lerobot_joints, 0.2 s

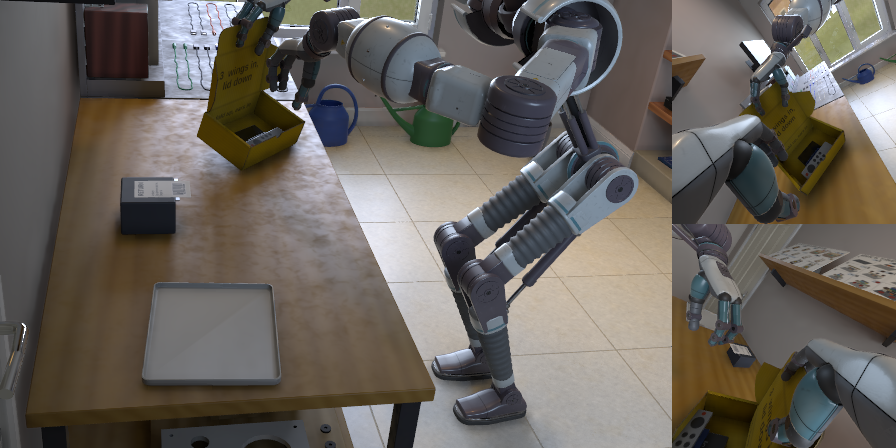R joints 140 66 -107 123 57 -31 38, 732 -160 1028, 38 20 -90, 69 59 42, 52, tips 22 18 153, 30 105 154, 8 76 148. L joints 119 57 -83 119 92 -45 -8, 674 67 988, 16 -18 -97, -36 91 -22, 57, tips 21 -20 153, 30 -96 154, 6 -97 155. Torso joints 355. Base. Camera 1027 1817 1633, -24 -85 -48, -97 22 9
{"right_j1.pos": 139.9, "right_j2.pos": 65.8, "right_j3.pos": -106.8, "right_j4.pos": 123.3, "right_j5.pos": 57.4, "right_j6.pos": -30.7, "right_j7.pos": 38.5, "right_grip.pos": 43, "right_thumb_x.pos": 21.5, "right_thumb_y.pos": 18.5, "right_thumb_z.pos": 153.0, "right_index_x.pos": 30.0, "right_index_y.pos": 104.7, "right_index_z.pos": 154.3, "right_middle_x.pos": 7.5, "right_middle_y.pos": 76.1, "right_middle_z.pos": 147.7, "left_j1.pos": 118.8, "left_j2.pos": 56.5, "left_j3.pos": -82.5, "left_j4.pos": 118.8, "left_j5.pos": 91.7, "left_j6.pos": -44.8, "left_j7.pos": -7.7, "left_grip.pos": 48, "left_thumb_x.pos": 21.2, "left_thumb_y.pos": -19.5, "left_thumb_z.pos": 153.2, "left_index_x.pos": 29.8, "left_index_y.pos": -96.4, "left_index_z.pos": 154.1, "left_middle_x.pos": 6.1, "left_middle_y.pos": -96.6, "left_middle_z.pos": 154.6, "t1.pos": 354.6, "forward.pos": 0.0, "left.pos": 0.0, "turn_left.pos": 0.0}

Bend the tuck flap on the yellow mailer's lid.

{"right_j1.pos": 144.0, "right_j2.pos": 65.2, "right_j3.pos": -109.3, "right_j4.pos": 116.7, "right_j5.pos": 72.6, "right_j6.pos": -30.8, "right_j7.pos": 27.6, "right_grip.pos": 51, "right_thumb_x.pos": 19.9, "right_thumb_y.pos": 18.2, "right_thumb_z.pos": 152.8, "right_index_x.pos": 28.0, "right_index_y.pos": 104.7, "right_index_z.pos": 154.3, "right_middle_x.pos": 7.5, "right_middle_y.pos": 94.1, "right_middle_z.pos": 152.8, "left_j1.pos": 120.8, "left_j2.pos": 55.9, "left_j3.pos": -82.5, "left_j4.pos": 119.2, "left_j5.pos": 82.5, "left_j6.pos": -43.8, "left_j7.pos": 7.7, "left_grip.pos": 49, "left_thumb_x.pos": 21.3, "left_thumb_y.pos": -18.9, "left_thumb_z.pos": 153.2, "left_index_x.pos": 29.8, "left_index_y.pos": -97.1, "left_index_z.pos": 154.1, "left_middle_x.pos": 6.1, "left_middle_y.pos": -97.5, "left_middle_z.pos": 154.5, "t1.pos": 353.3, "forward.pos": -0.1, "left.pos": 0.0, "turn_left.pos": 0.0}
